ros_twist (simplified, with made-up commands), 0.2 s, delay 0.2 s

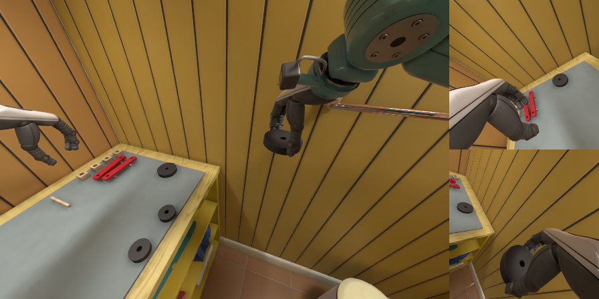R 452 -180 305, -1 1 -100, 100 -7 -1, 72, tips 15 3 125, 21 89 126, 4 91 125. L 541 351 254, 1 0 -100, -99 13 -1, 44, tips 15 -18 124, 21 -77 125, 4 -77 125. Base. Head -8 36. Camera 187 -12 481, 80 -11 -59, -14 -99 0

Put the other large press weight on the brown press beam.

right_twist: {linear: {x: 0.000, y: 0.000, z: 0.000}, angular: {x: 0.00, y: 0.00, z: 0.00}}
right_gripper: {position: 0.057}
right_thumb: {thumb_x: 0.000, thumb_y: 0.000, thumb_z: 0.000}
right_index: {index_x: 0.000, index_y: 0.000, index_z: 0.000}
right_middle: {middle_x: 0.000, middle_y: 0.000, middle_z: 0.000}
left_twist: {linear: {x: 0.099, y: -0.106, z: -0.113}, angular: {x: 0.00, y: 0.00, z: -0.10}}
left_gripper: {position: 0.077}
left_thumb: {thumb_x: 0.000, thumb_y: 0.057, thumb_z: 0.000}
left_index: {index_x: 0.000, index_y: -0.055, index_z: 0.000}
left_middle: {middle_x: 0.000, middle_y: -0.055, middle_z: 0.000}
cmd_vel: {linear: {x: 0.000, y: 0.000}, angular: {z: 0.00}}
head: {pan: 0.00, tilt: 0.00}
